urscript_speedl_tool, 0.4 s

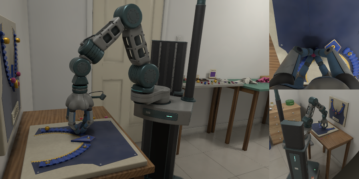R -208 356 755, 0 100 0, -35 0 -94, 12, tips 0 -16 157, 13 0 156, 0 14 157, -17 0 156. Base. Camera 400, 1 22 97, 100 -6 0

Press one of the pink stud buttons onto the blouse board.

speedl(in_tool([0.000, 0.001, -0.042, 0.00, 0.00, 0.00]), a=5)
rq_move(255)
set_thumb([0.000, 0.000, 0.000])
set_index([0.000, 0.000, 0.000])
set_middle([0.000, 0.000, 0.000])
set_ring([0.000, 0.000, 0.000])
set_base([0.000, 0.000, 0.000])
